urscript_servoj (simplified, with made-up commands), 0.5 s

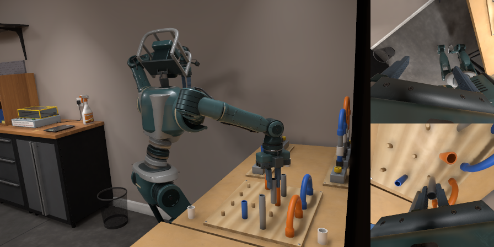R joints 63 131 -87 114 -81 67 -91, 139 -583 119, -1 -1 -100, 96 -28 0, 20. L joints 0 132 34 114 142 -96 25, 301 270 412, 0 -1 -100, -27 -96 1, 110. Torso joints 393. Base. Camera -625 -1344 585, 48 85 -21, 86 -50 -8
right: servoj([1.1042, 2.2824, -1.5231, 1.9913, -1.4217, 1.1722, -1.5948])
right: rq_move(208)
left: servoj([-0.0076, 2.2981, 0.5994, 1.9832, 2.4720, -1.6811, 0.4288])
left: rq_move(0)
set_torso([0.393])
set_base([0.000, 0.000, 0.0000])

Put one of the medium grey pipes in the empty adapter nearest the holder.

right: servoj([1.0475, 1.9893, -1.2201, 1.8978, -1.4245, 1.3881, -1.3511])
right: rq_move(254)
left: servoj([-0.0074, 2.2967, 0.5986, 1.9856, 2.4710, -1.6795, 0.4295])
